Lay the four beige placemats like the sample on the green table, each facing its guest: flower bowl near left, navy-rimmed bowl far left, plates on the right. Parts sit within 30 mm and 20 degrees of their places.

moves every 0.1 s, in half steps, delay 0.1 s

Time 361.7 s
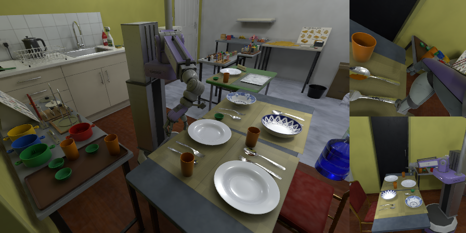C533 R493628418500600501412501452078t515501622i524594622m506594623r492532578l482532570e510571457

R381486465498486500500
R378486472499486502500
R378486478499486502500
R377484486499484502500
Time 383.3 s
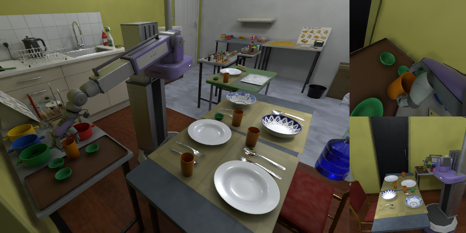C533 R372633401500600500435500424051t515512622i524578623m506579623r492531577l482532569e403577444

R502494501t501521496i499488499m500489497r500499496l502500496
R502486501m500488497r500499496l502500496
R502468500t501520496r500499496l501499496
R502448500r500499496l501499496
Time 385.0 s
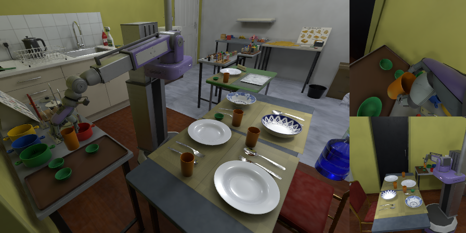C533 R377617403500600500435500424050t515513622i524577623m507578623r492529565l483531556e408563446

R625456548
R631470549500496500500
R634484544
R638494527500496500500
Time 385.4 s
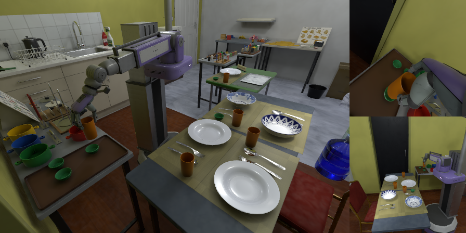C533 R403608413499600499437499423050t515513622i524577623m507578623r492529564l483531556e435556459

R637498504501496498500
R639500477501496498500
R639500461501496498500
R639500454500494500500
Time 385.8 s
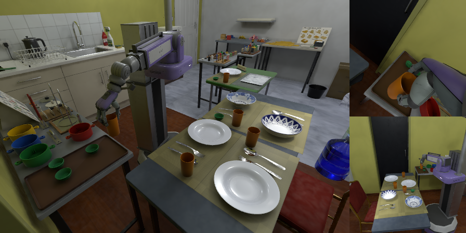C533 R430608412499600500438500421050t515513622i524577623m507578623r492529564l483531556e456555459

R644500457
R644500468500496498500
R646498475
R645498486500496498500
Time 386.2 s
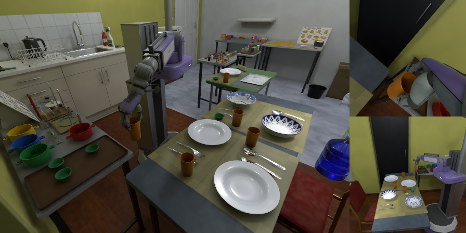C533 R458608404499600500440499420050t515513622i524577623m507578623r492529564l483531556e478555453

R647498494
R649500504500496498500
R646500510
R646500519501496498500
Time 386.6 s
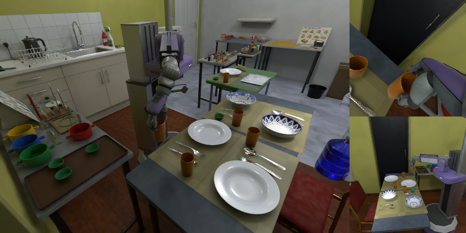C533 R483608403499600500442499419050t515513622i524577623m507578623r492529564l483531556e495555453

R644498527
R644498536
R640500543500498498500
R638500551
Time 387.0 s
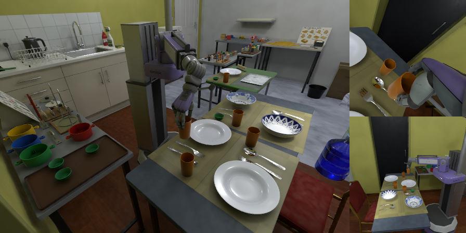C533 R511608407499600500443499418050t515513622i524577623m507578623r492529564l483531556e518555456

R634500561502496500500
R629498568
R624498573501496498500
R620500582
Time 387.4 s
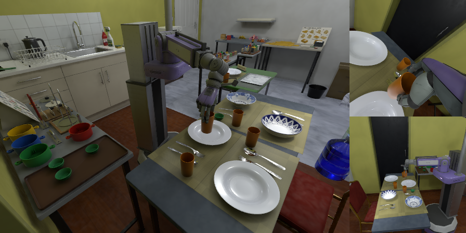C533 R541608420499600499444499417050t515513622i524577623m507578623r492529564l483531556e543555468

R618500589501496498500
R611500595
R606500600
R600500608502498500500
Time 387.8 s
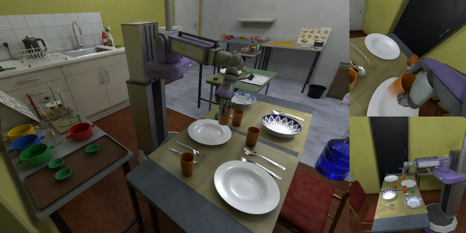C533 R564608437499600499446499416050t515513622i524577623m507578623r492529564l483531556e561555483

R595500613502496500500
R586498617
R580498621504496499500
R575500626504496499500
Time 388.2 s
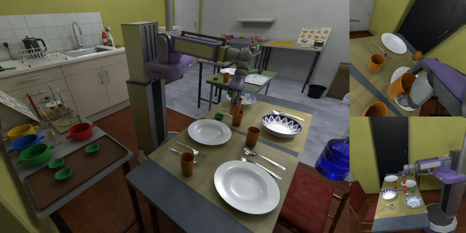C533 R581608456499600498447498415050t515513622i524577623m507578623r492529564l483531556e572556497

R573500626504494499500
R579500617
R591500604502496500500
R608500583502496500500
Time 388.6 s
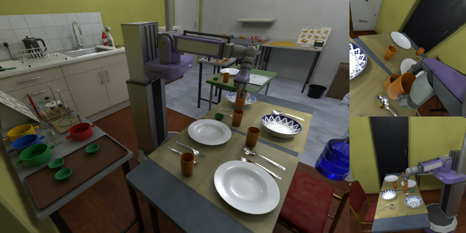C533 R596608481499600499450499413050t515513622i524577623m507578623r492529564l483531556e584555516

R621500566
R633500557504496499500
R638500553504496499500
R636506552501494498500
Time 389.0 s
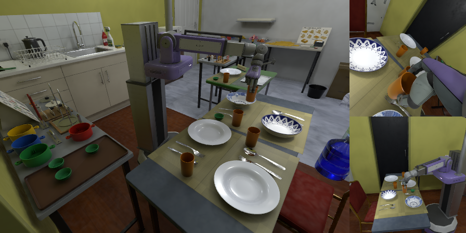C533 R619608495499600499452499412050t515513622i524577623m507578623r492529564l483531556e605556527

R633514550
R629532549501496498500
R626548546
R617562542502496500500
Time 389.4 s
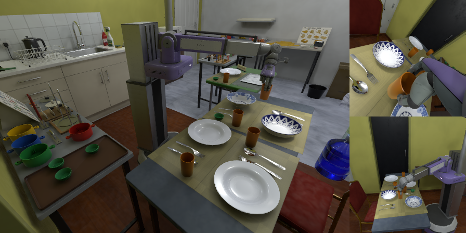C533 R649612507499600499454499411050t515513622i524577623m507578623r492529564l483531556e636561537

R611570541
R592574534
R568570525501498498500
R538560514
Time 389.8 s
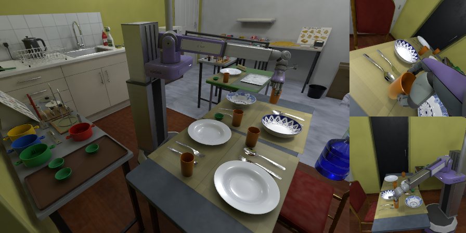C533 R668624514499600499455499410050t515513622i524577623m507578623r492529564l483531556e652570542

R516546506
R504530501
R500516498t502516497i500492499m499492498
R498504499t501505500i500497500m500497500r500500499l500500501
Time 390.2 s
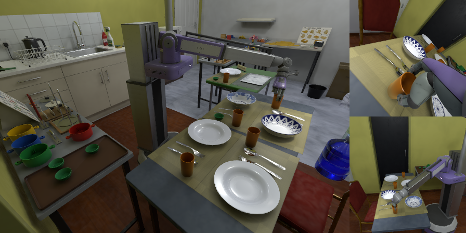C533 R674635516500600500456500410050t515513622i524577623m507578623r492529564l483531556e658580543

Rt500499500i500501500m500501500r500500501l501500500
Rr499500500l501500500
Ri499501500m500501500r500500499l501500500
Rt500499500m500501500r500500499
R498498499t500497500i500503500m500503500
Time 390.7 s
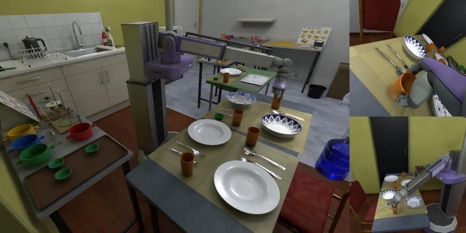C533 R674636515500600500456500410054t515511623i524579623m506580623r492529565l483531556e658580543

Rt500493499i500508499m500507499r500500503l500499503
Rt500492499i500511499m500509499r500501505l499500508
Rt500493500i500510499m500509500r500501505l499500507
Rt500497500l499502510
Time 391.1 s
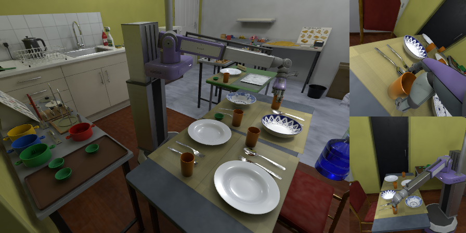C533 R673636515500600500456500410070t515504622i524588623m507588623r492529569l483530561e658580543

Rt499500500r499501503
Rt500501500r499501503
Rt500501500r499501503
Rr500501503l501501502
Rr500501503
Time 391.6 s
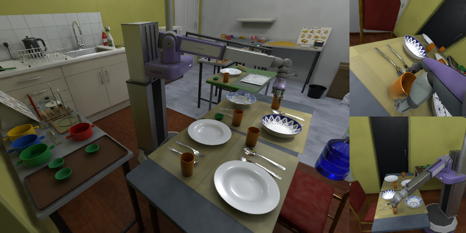C533 R673636515500600500456500410074t515503622i524592622m507592623r492531576l481532570e658580543

Rl501501502
Rr500500502l501500501
hold
hold
R494498499
R493498498
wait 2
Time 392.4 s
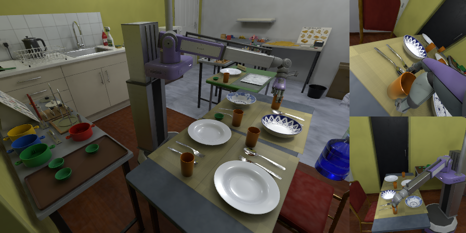C533 R673636515500600500456500410074t515503622i524592622m507592623r492531578l482532571e657580543

hold
R498488500
R498474499
R493452498
R486434495t500499500m500501500
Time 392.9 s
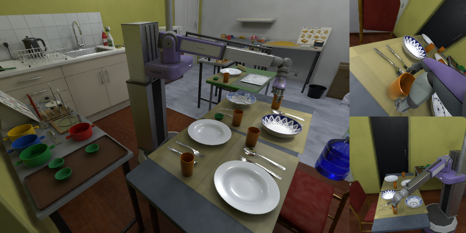C533 R673633515500600500456500410074t515503622i524592622m507592623r492531578l482532571e657576543

R466426488i500501500
R441430477
R409450464
R385468456
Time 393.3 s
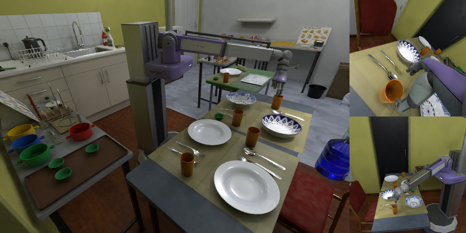C533 R667621513500600500456500410076t515502622i524593622m507593623r492531578l482532571e651567541

R369486451
R362496449
R362500447
R359498445
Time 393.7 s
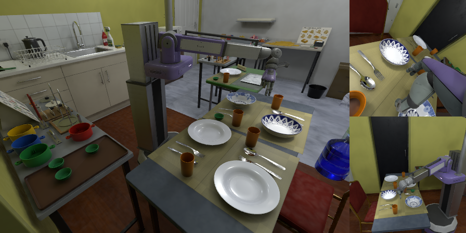C533 R640617503500600500456500410076t515502622i524593622m507593623r492531578l482532571e620564532

R362496447
R361498445
R370500438
R380500428
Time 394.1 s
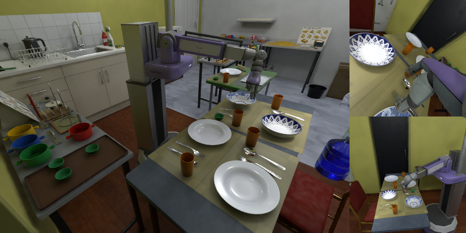C533 R613617493500600500456500410076t515502622i524593622m507593623r492531578l482532571e594563524

R396498410
R415498393
R426498378
R430498371
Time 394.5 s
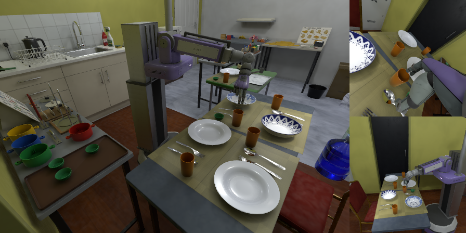C533 R593617475500600501456501410076t515502622i524593622m507593623r492531578l482532571e578563509

R426498370
R423500374
R414500379
R406498383
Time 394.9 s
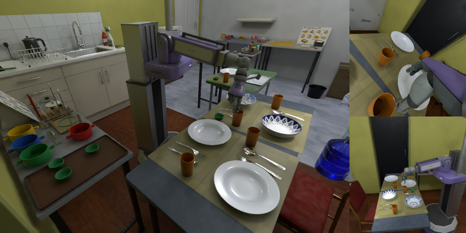C533 R578617451500600501456501410076t515502622i524593622m507593623r492531578l482532571e565563489

R400498390
R395498396
R389498403
R384498409
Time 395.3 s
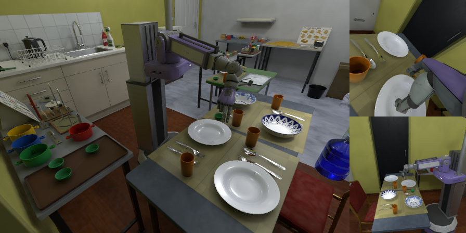C533 R558617430500600501456501410076t515502622i524593622m507593623r492531578l482532571e549562473

R377498416
R372500421
R366500431
R364498440
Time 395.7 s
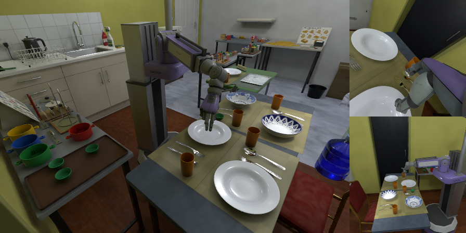C533 R537617416500600501456501410076t515502622i524593622m507593623r492531578l482532571e534562464

R362498447
R359498453
R358500464
R354500473
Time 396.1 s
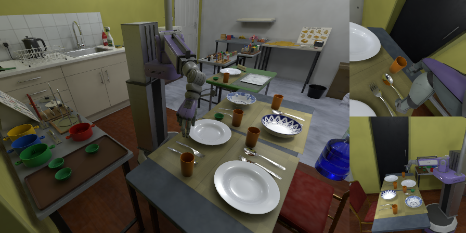C533 R506617405501600501456501410076t515502622i524593622m507593623r492531578l482532571e507563455

R352498482
R353498488
R352498498
R354500508
